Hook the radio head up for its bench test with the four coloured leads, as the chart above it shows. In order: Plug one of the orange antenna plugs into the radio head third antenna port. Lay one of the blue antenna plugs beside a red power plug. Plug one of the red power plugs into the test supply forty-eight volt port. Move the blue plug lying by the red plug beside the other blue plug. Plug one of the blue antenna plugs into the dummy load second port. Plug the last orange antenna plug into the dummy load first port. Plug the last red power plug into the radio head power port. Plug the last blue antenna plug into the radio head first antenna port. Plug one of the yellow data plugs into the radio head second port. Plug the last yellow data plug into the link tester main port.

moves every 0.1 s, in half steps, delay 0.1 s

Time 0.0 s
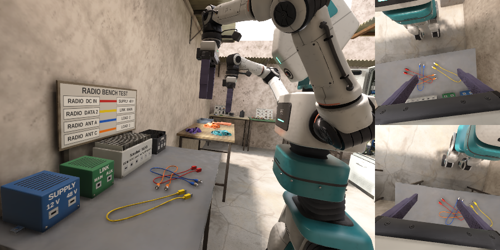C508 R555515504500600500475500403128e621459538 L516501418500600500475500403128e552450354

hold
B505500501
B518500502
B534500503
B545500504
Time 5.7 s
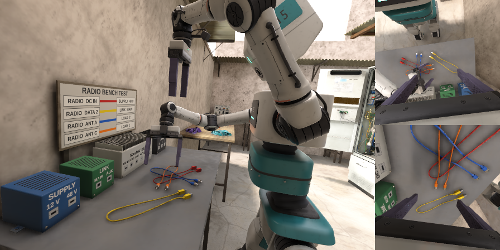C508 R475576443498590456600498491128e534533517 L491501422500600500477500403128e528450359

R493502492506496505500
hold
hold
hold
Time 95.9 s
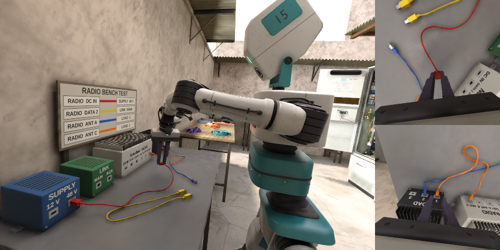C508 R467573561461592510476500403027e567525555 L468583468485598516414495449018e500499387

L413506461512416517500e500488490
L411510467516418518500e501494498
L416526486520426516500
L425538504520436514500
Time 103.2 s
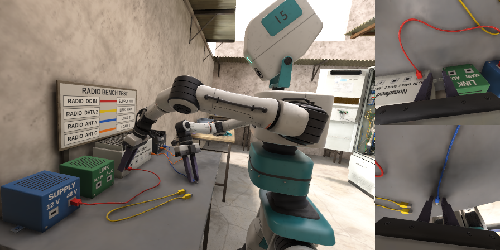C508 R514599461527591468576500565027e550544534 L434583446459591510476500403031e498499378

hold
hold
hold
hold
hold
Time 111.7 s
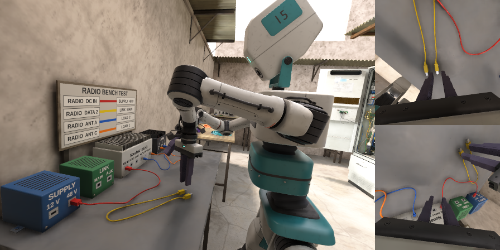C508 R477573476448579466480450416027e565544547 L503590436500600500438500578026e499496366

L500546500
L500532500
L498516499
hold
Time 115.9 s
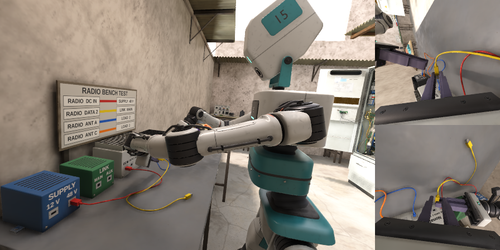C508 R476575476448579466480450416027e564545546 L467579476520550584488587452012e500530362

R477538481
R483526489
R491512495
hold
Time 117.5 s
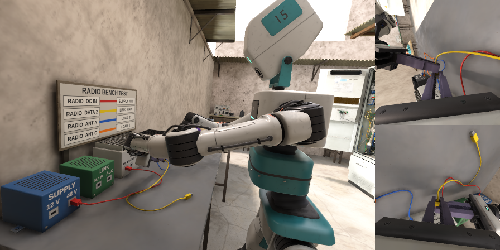C508 R472581473448579467479450416014e562548542 L467579476521550584488587452012e500530362

hold
hold
hold
L496492486
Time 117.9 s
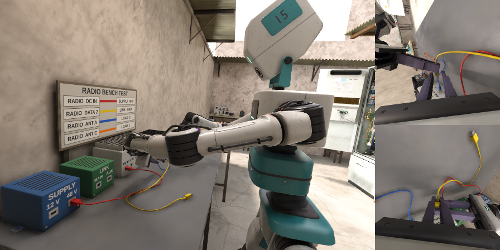C508 R472581473448579467479450416014e562548542 L467579476521550584488587452026e500530362

L490478461
R490504510510500498500 L486464437
R467512528525500495500 L485458421e506474438
R443522544539500490500 L485460411e512474435
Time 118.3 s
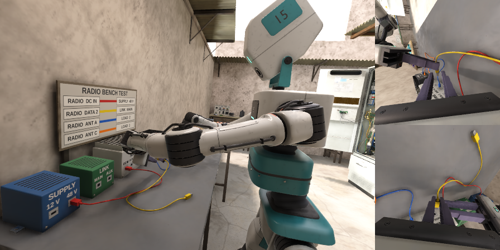C508 R470581474449581471478455413014e558546540 L465574466520550584488587452026e501527351

R432530553548500488500 L488462407e516480436
R430536549550498489500 L492468418e516482446
R433542535546498491500 L494476438
R444532524532500495500 L495484462
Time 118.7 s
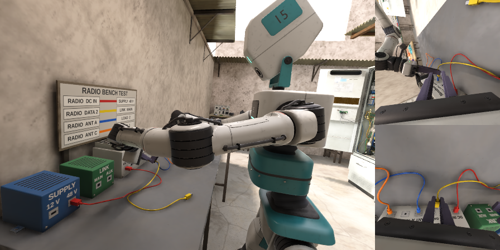C508 R455589484457591500477489403014e542539527 L462566447520550584488587452026e504523339

R463514514516500500500 L499494486
R481504508504500501500 L501498498
R493500502
hold
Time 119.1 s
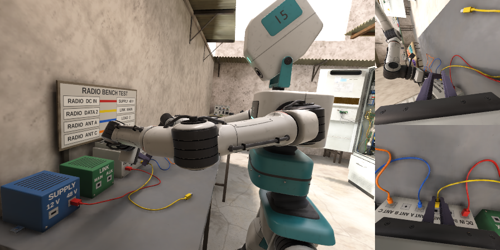C508 R448592487459591510477500403014e538538522 L462564443520550584488587452026e505522338

hold
hold
hold
R493502502
R487502503
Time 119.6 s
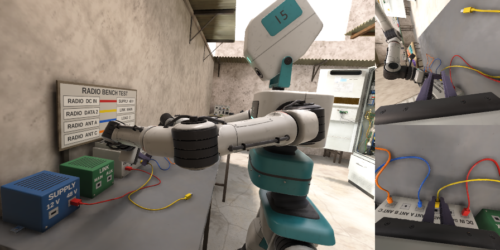C508 R448592487459591510477500403014e538538522 L462564443521550584488587452026e505522338

R486500501
R487498503
R487498503
R487500503
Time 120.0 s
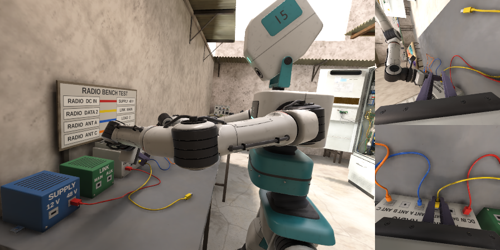C508 R445592488459591510477500403014e537537520 L462565443521550584488587452026e505522338

R487500503
R483502505
R481502505
R481502505
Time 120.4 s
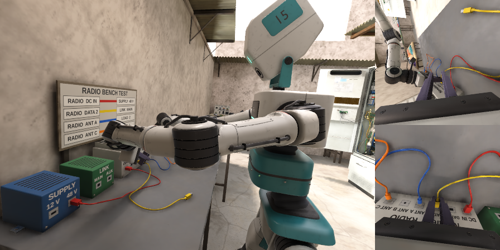C508 R444592488460591510477500403014e536536518 L462564443520550584488587452026e505522338

R475502505
R471502507
hold
hold
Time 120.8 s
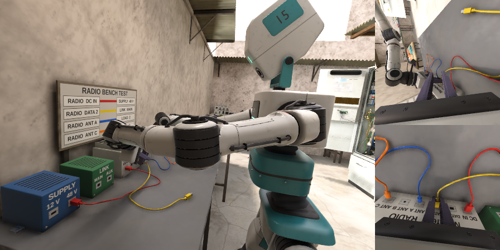C508 R443592488461591510476500403014e535536516 L462564443520550584488587452026e505522338

R486502504
R490502502
R497502500
R503502500
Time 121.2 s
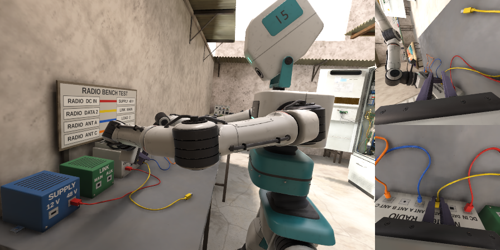C508 R442592488460591510476500403014e535536518 L462564443520550584488587452026e505522338

hold
hold
hold
R504500498498500499513
hold
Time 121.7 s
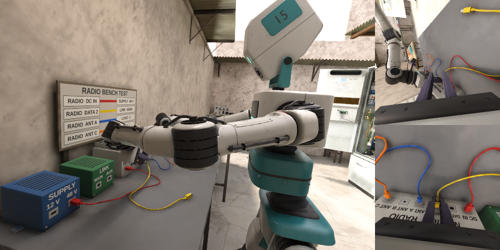C508 R442592488458590510477500403014e536537518 L462565443521550584488587452026e505522338

hold
R503500500
hold
hold
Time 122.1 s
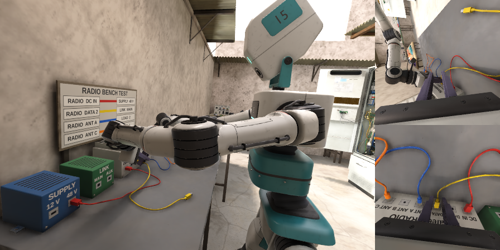C508 R443592488459591510477500403027e536537518 L462564443521550584488587452026e505522338

R507484498 L496500499495504509503
R521458494 L490498497491514524500
R539448480e505484522 L485496496485524537500
R560458458e506488521 L479496494482530545500
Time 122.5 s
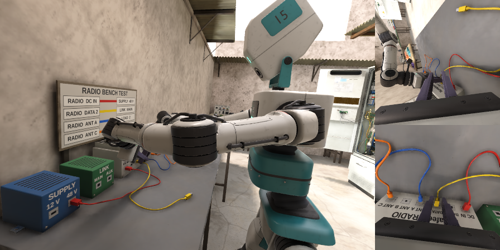C508 R446586487459591509477499403027e537535522 L460564443520556580474582449026e503519341

R571476441 L478496492479536548500
R574494434 L478496492478540546500
R575508430 L478496492483534537500
R575514427 L479496494488524524500
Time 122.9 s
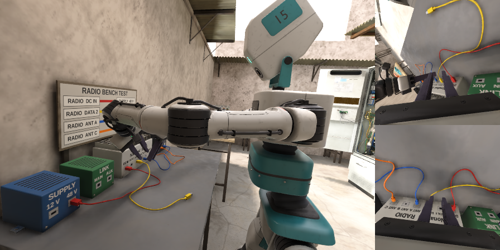C508 R462582474458590510477500403027e538537522 L455563441518574565435558452029e500512349

R575514427 L484498495491514514500
R574512428
R574514428503488493500e489510466
R573514426509468479500e482496459
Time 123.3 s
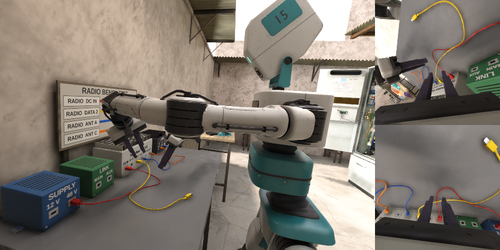C508 R478585458459591509478500402027e537542516 L453563440517579559426550455029e499511352

R576514425512448469500e476484457
R576512425512436463500e472466459
R576512425509430461500e474466459
R576512425503428461500e477464458
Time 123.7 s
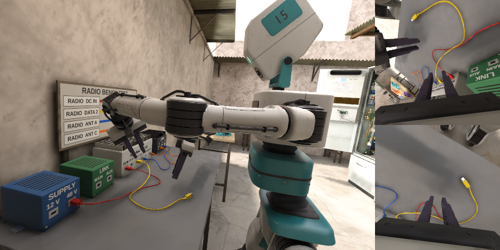C508 R495587441478597505520510403027e531536507 L453563440517579560426550455029e499511352

R569512435501438467500e483476461
R552508449498454477500
R532506470496472486500
R513502487
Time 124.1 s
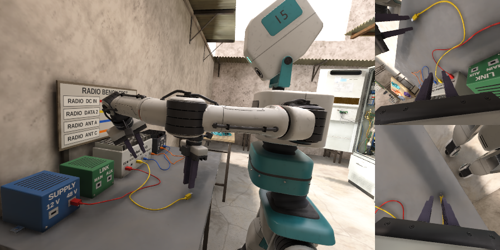C508 R509590428499600501560501420027e529533499 L453563440517579560426550455029e499511352

hold
R500500500500500500500
hold
hold
R501524506500474500500
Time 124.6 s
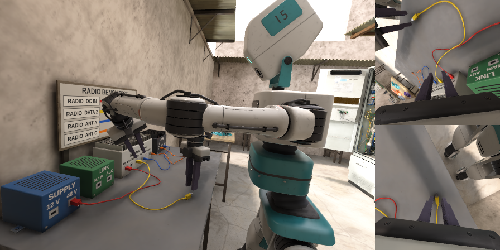C508 R510590428500600500562500422027e529534499 L453563440517579560426550455029e499511352

R501546508500452500500
R501544506500464500500
R502532501500488500473
R500518500
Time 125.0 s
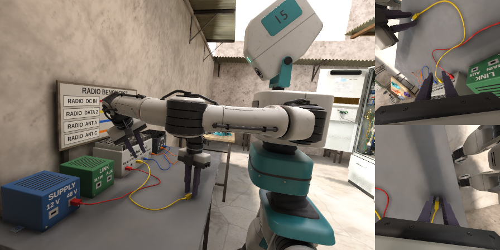C508 R510599429500600500579500439027e530537501 L453563440517579560426550455029e499511352

hold
hold
hold
hold
